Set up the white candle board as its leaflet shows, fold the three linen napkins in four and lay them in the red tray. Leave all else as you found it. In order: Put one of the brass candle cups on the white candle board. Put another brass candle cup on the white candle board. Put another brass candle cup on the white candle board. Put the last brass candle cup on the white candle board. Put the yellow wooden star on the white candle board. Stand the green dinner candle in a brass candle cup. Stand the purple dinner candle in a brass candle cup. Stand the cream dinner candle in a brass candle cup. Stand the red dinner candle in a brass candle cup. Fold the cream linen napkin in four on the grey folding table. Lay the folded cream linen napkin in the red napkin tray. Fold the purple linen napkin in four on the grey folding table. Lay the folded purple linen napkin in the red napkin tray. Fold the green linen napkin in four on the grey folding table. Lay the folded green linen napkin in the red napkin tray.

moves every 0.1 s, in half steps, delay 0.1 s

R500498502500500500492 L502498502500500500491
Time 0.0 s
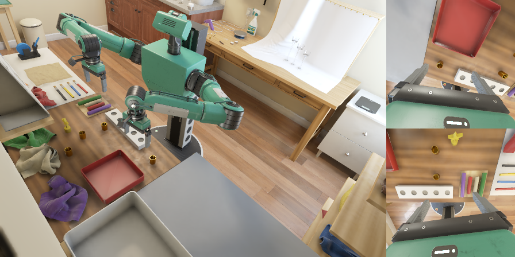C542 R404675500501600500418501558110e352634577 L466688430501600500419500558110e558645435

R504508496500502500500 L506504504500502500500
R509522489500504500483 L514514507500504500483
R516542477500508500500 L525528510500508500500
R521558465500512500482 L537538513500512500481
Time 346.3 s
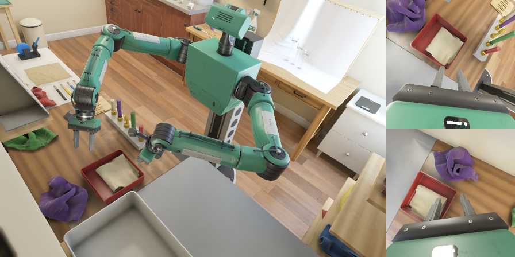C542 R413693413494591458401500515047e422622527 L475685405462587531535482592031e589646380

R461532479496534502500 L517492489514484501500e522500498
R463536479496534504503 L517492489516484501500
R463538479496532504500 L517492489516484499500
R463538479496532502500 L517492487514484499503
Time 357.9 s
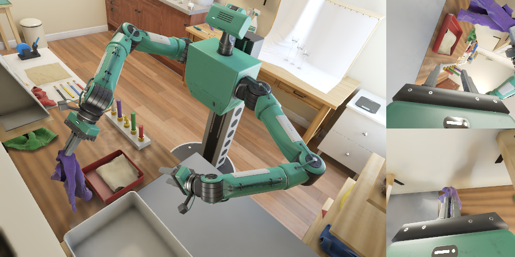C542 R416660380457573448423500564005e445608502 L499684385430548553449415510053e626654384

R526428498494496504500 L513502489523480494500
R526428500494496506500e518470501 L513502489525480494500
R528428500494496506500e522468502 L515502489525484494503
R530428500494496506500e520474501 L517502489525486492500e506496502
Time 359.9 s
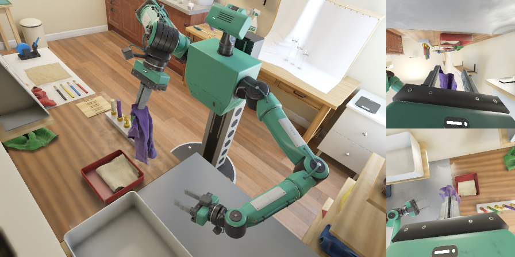C542 R475617397475593473428501570005e470582503 L515691368419524554442484420056e637664390

R550486526513504491500 L511504493521492492500e500520504
R535490521509504493500 L506502494514494495500e500516504
R525494514506502494500 L506500496508496497500
R511496509 L502498500504498498500
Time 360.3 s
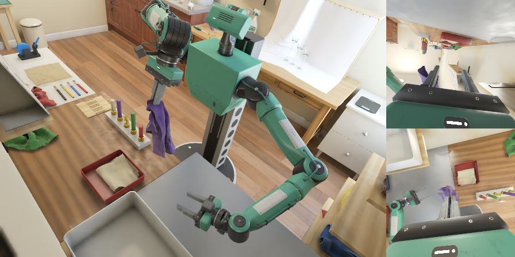C542 R485614401481596481430500572005e475581502 L517692366418521553446499416056e638667391

hold
hold
hold
hold
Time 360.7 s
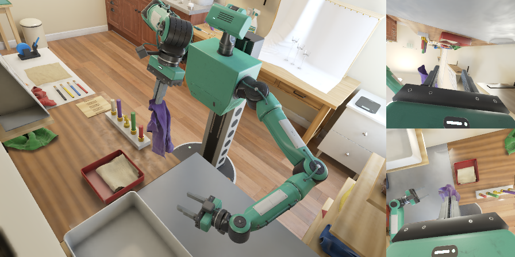C542 R486614402481597482430499572005e475581501 L517692366418521553446500416056e638667391

hold
hold
hold
hold
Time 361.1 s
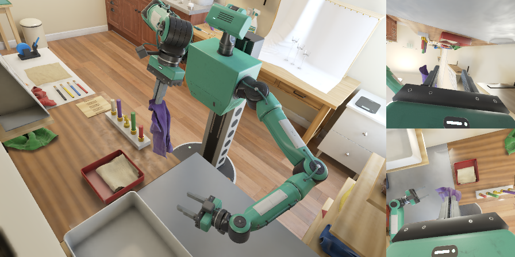C542 R486614402481597482430499572005e475581501 L517692366418521553446500416056e638667391

R498498504
R498500504
hold
hold
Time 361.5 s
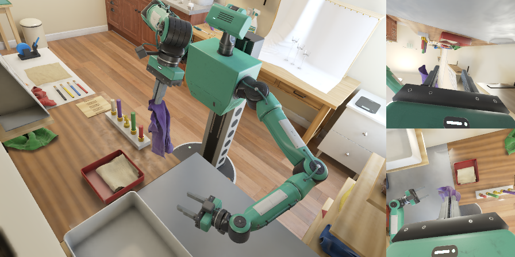C542 R486614402481597482430499572005e475581501 L517692366418521553446500416056e638667391

hold
hold
hold
hold
R502498504500494500500 L498496506e494512500
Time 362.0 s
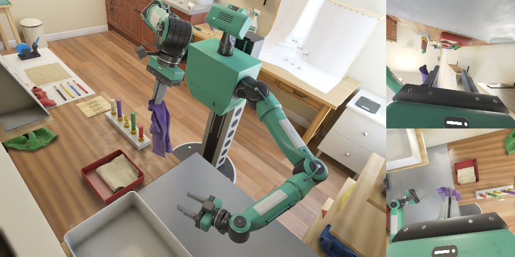C542 R486614402481597482430499572005e475581501 L517692366418521553446500416056e638667391

R502500502500488500500 L495496508e494518502
R504502502502482500500 L491496507e490516499
R506502502502476498500 L487496507e488514499
R506502500502474498500 L487496509e488514499
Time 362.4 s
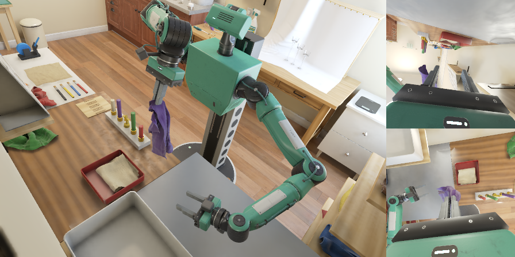C542 R486615402483597482425499566005e474582501 L516692367418521553446500416056e638670391

R506504500502472500500 L487496511500500500497e488516499
R506506502502472500500 L487494511e488516499
R506504502502472500500 L487494511e488516499
R506502502502472500500 L487494511e488514499
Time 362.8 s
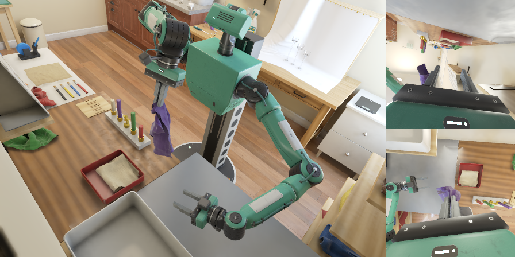C542 R488616401487597480413498548005e472583501 L513692368418521553446500416053e636672391

R506502500502472500500 L485494511e488514499
R506504500502472500500 L487494509
R506504502502472498500 L487496509
R506502502502470498500 L487494509
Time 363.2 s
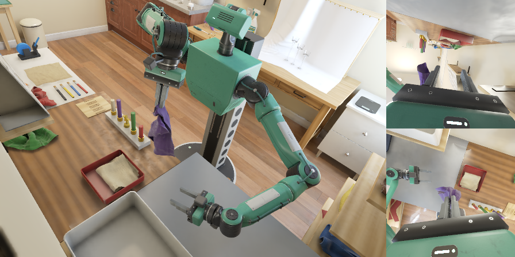C542 R489617400492598480404498528004e470585500 L510691370418521553446500416053e634674391

R506504502502470500500 L487494511
R508504503504472500500 L487494511
R506502502504472500500 L487494511
R506502502502472500500 L487494509
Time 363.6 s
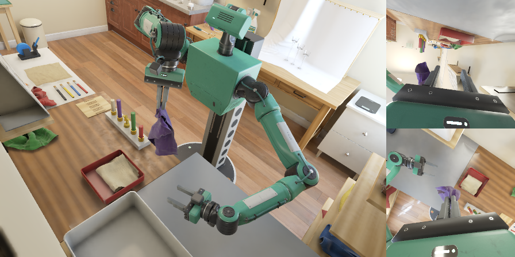C542 R490619400497598481400498506004e469588498 L508690371418521553446500416053e633675391

R506504502502472500500e503510490 L485496511500500500497
R506504502502472500500 L485496511500500500497
R506504502502472500500 L487494509
R506504502502472500500 L487494509
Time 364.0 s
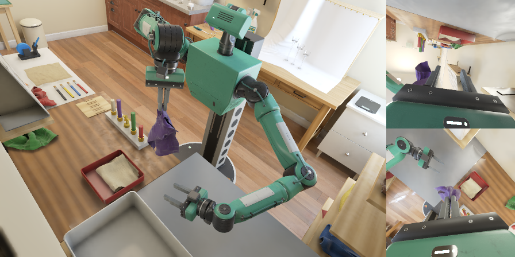C542 R491620400501598483401498484004e468590497 L504690373418521553446500416050e631676390

R506504502502472498500 L487496511
R506504502504472498500 L487496511
R506502502502472500500 L487494511
R506502502502476500500 L489494509
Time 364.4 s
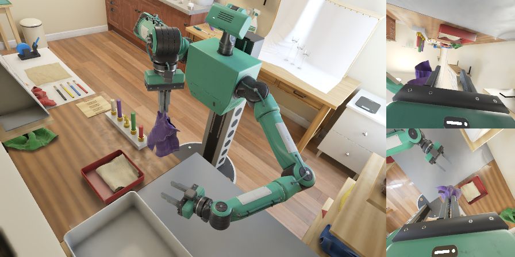C542 R493621399505599486407499463004e468593495 L502689375418521553446500416050e629676390

R504502504502480500500e513508489 L491496507
R504502504500484500500 L494496506
R502500504500490500500 L496496506
hold
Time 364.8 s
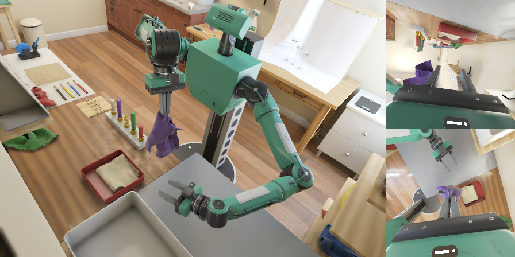C542 R494622399507599488414500448004e469594494 L499689376418521553446500416050e628677390

hold
R502498504
hold
hold
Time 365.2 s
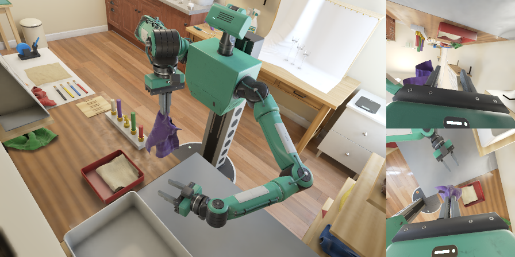C542 R494622399507599488415500447004e470594493 L499689376418521553446500416050e628677390

hold
hold
hold
hold
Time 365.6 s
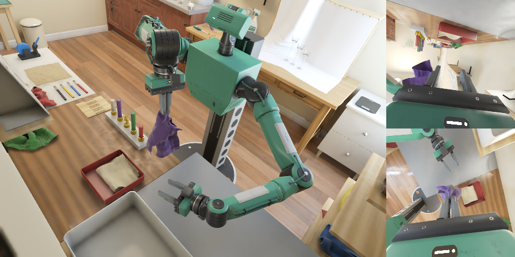C542 R494622399507599488415500447004e470594493 L499689376418521553446500416050e628677390

hold
hold
hold
hold
L493496508500506500500
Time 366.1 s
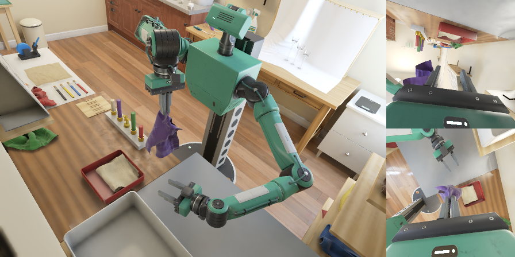C542 R494622399507599488415500447004e470594493 L499689376418521553446500416050e628677390

L487492511500512500500
L481490515500518500500
L476486520500524500500
L474486524500528500500
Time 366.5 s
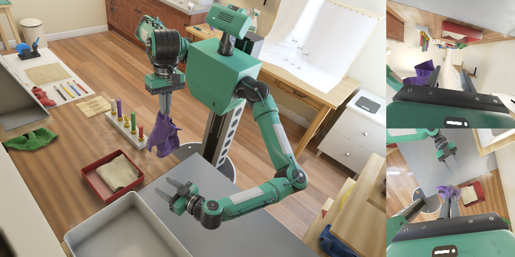C542 R494622399507599488415500447004e470594493 L496687378424521562437500422050e622678388

L474486526500530500500
L475488534500530500500
L479488543498528500500
L480490549498528500500
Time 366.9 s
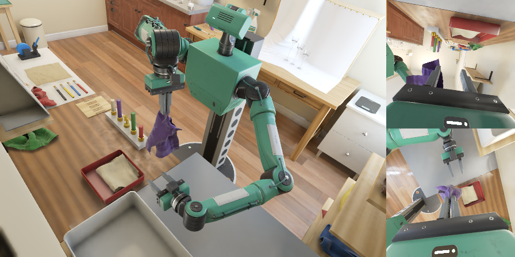C542 R494622399507599488415500447004e470594493 L491685384440520577421500438050e608679386

L484490557500530500500
L483492561500530500500e446498498
L486492559500528500500
L488492553500524500500
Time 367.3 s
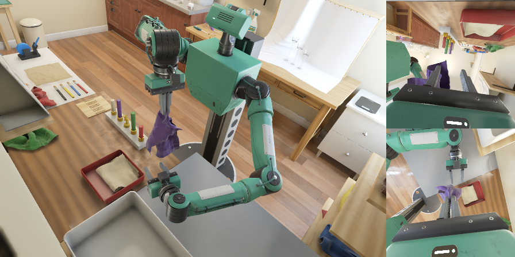C542 R494622399507599488415500447004e470594493 L487684396458521588410500457050e597680385

L491492545500522500500
L493494534500516500500
L494496522500510500500
L499496512
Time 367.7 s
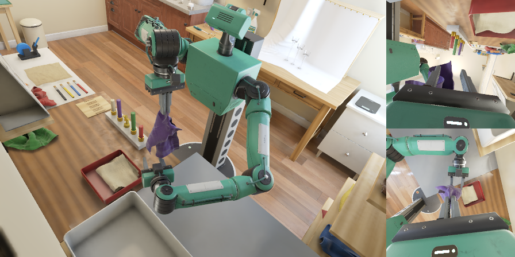C542 R494622399507599488415500447004e470594493 L485683404471521594404500471050e588680386

hold
hold
hold
L497500510
L495504520
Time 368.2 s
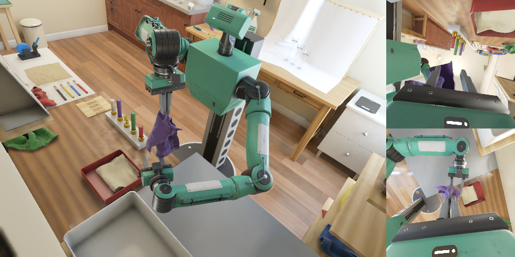C542 R494622399507599488415500447004e470594493 L485682405472521594404500472050e588680386

L494506528
L493506534
L493508538
L491510539
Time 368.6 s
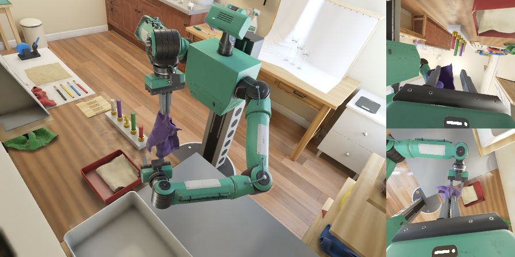C542 R494622399507599488415500447004e470594493 L484684410472521594404500472050e588682386

L491508535
L494504530
L496502522
L499502516
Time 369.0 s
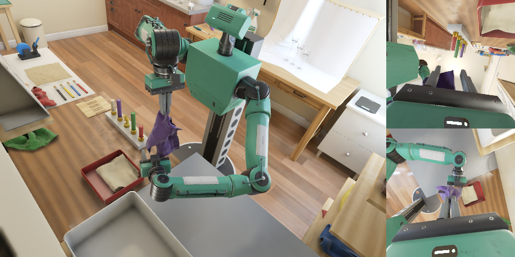C542 R494622399507599488415500447004e470594493 L482686418472521594404500472050e588684387

hold
L500500504
hold
hold
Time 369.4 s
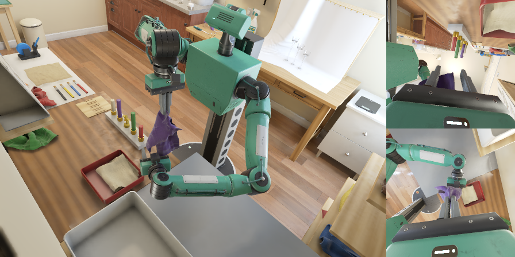C542 R494622399507599488415500447004e470594493 L482687419472521594404500472050e588684387

hold
L500496502500500500460
L500496502500500500460
L500498504500500500460
hold
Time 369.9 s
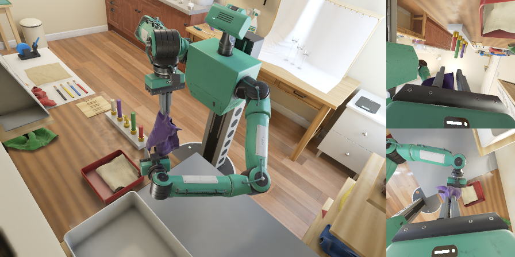C542 R494622399507599488415500447004e470594493 L482686419472520594404500472018e588684387

hold
hold
hold
hold
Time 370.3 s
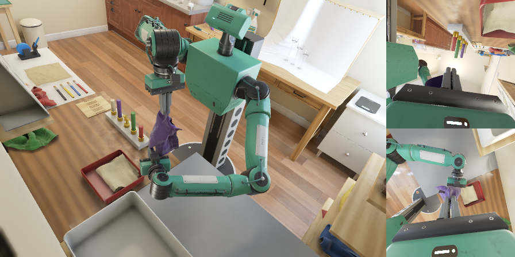C542 R494622399507599488415500447004e470594493 L482687419472520594404500472002e588685387

hold
hold
hold
hold
R495498508500504500500 L505486492496498498500
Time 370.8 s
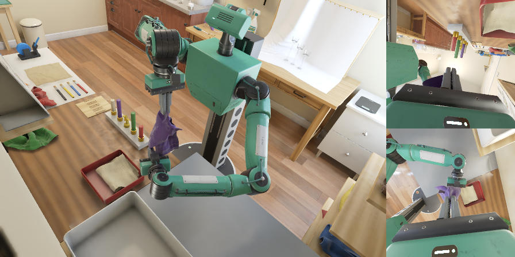C542 R494622399507599488415500447004e470594493 L482687419472520594404500472002e588685387

R491498511500508500500 L510472479494494498500e511474489
R487498517500512500500 L512458467492490497500
R484498521502516500500 L517448457490488497500
R482498523502520500500 L520442449490486495500
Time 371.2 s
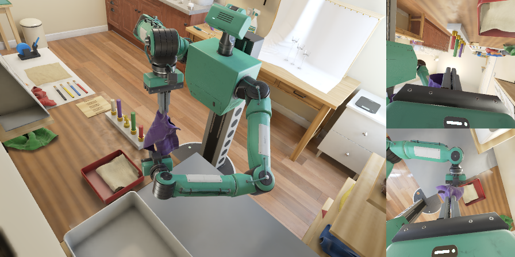C542 R492622400507599488412500452004e468593495 L483682414469524592405500468002e591680385

R482498523502520500500 L520438447490484495500
R480496523502520500500 L520436449488484495500
R480498523502520500500e489492513 L520436453488486495500
R478498522502520500500 L523436460484490493500
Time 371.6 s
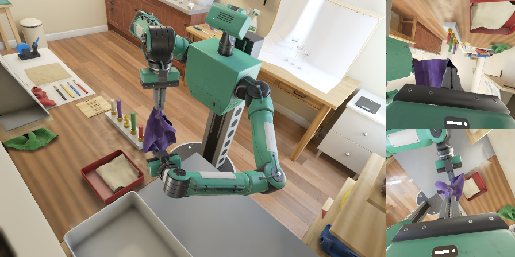C542 R488622404505599489406501466004e463592498 L488669402460533585410501457002e597671383

R480498523502520502500 L524436470481494491500
R480498523502520500500 L524436478477498488500
R480498523502520500500 L523436486473502486500e487436491
R478498522502522500500 L525436490469504486500e484434493
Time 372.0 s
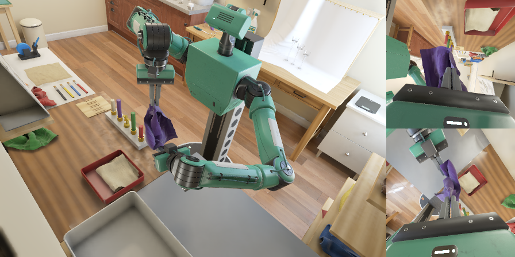C542 R484622408502599490402500481004e460590503 L493655394458547578412500453002e599660380

R480498523500522500500 L527434494469506486500e484438497
R482498523500520500500 L526434496471506486500e478440496
R480498523502520500500 L524436496471504486500e480442501
R482498521502518500500 L522444496475504486500e480448503
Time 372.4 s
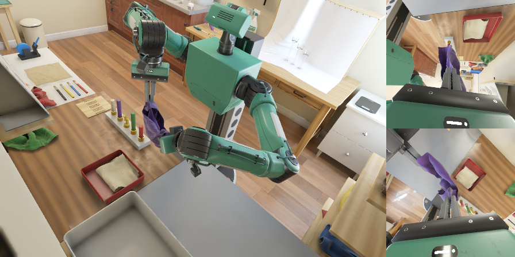C542 R479622413500600490400500497004e456587507 L498641392467568566410499456002e596646379

R487496517502514500500 L521450494479504488500
R491498513500510500500 L514462497485502491500
R493500510500506500500 L510474501488502493500
R496498506500504500500
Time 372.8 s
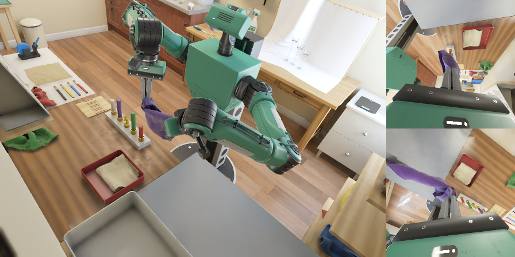C542 R476622416499600491400500509004e454587510 L503631390475580554409500458002e593636380

hold
hold
hold
R500498504500500500540
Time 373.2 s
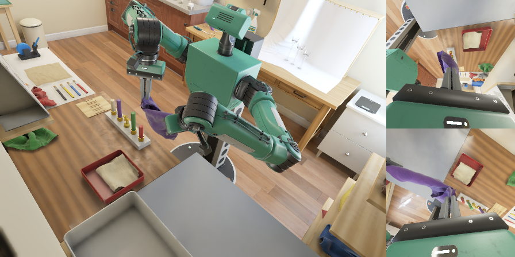C542 R475622416499600491401500510004e454587510 L503630389477582552409500459002e592634380

R500498504500500500540 L500496504
R502498504500500500536
hold
hold
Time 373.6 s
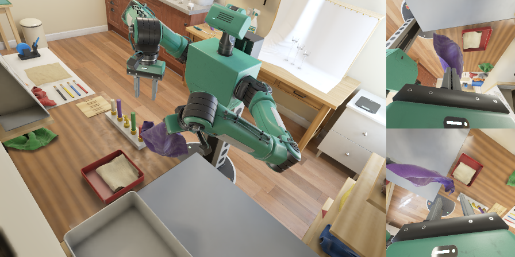C542 R475622416499600492401500510051e454587510 L503629389477582552409500459002e592634380

hold
hold
R495498508500506500500 L500496506498504500500
R493496510500514500500 L500494506496508502500e494484502
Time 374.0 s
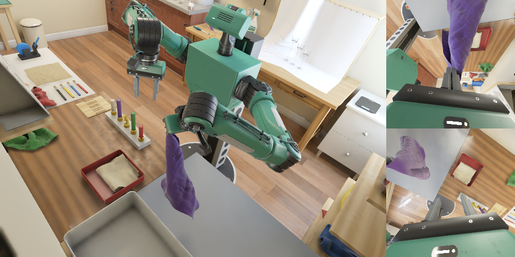C542 R476622416499600492401500510050e454587510 L503629389477582552409500459002e592634380

R489496513500522500500 L499490508492514501500e494472504
R487494515500526500500 L501486508490518499500e493466508
R485494517500530500500 L501486510488518499500e489464507
R483494517500532500500 L501486508488520501500e489464507
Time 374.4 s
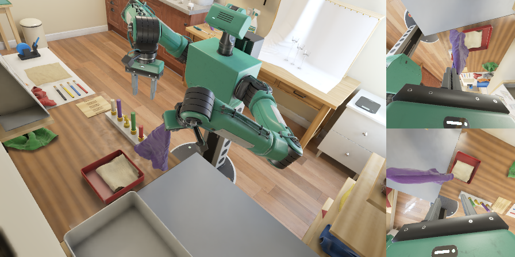C542 R473621418498600492403500525050e454586512 L503628390482585550405498468002e592629381

R485494517500532500500 L501486508488522501500e491462509
R485494517500532500503 L501488508490520499500e487464509
R485494517498532500500 L499486508490520499500e487464511
R485494517498532500500 L499486510488522501500e487464511
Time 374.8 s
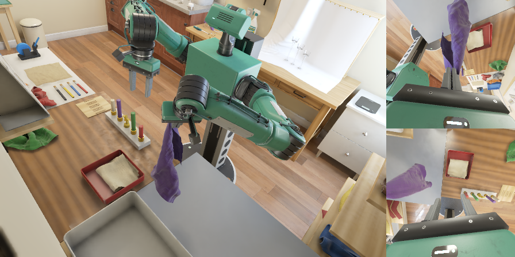C542 R470620421496600493412500548050e453584515 L504625391489589545401496483002e590620383

R485496519500532500500 L499486510488522501500e489466511
R485496517500534500500 L501486508488520501500e489466511
R485498517500534500500 L502486506488520499500e487466513
R485498517500532500500 L500486506488522499500e489460517
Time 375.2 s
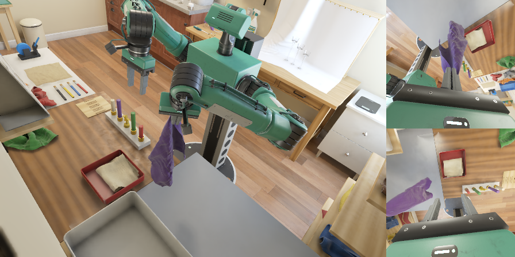C542 R466620424494600494428500569053e452581518 L503623392495592539400495500002e589612385

R487500517500532500500 L499486508490522501500e491462515
R487502519500532500500 L499486508488520501500e493468516
R489504519502530494500 L501488508488520499500e491468515
R491504519503528488500 L500488506488522499500e491466517
